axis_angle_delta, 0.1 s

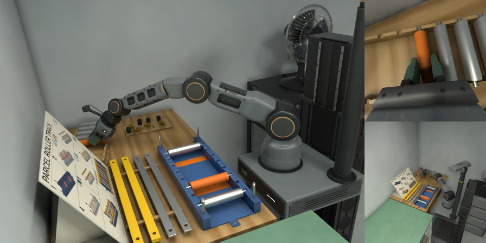R 685 -409 36, 66 -24 -71, -26 -96 8, 27. Base. Camera 691 812 616, -28 -86 -42, -94 34 -8

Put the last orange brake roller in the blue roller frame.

position: -0.2 0.4 0.0; rotation: 0.26 -0.09 -0.96 5.1; gripper: 0.0
base: 0.0 0.0 0.0
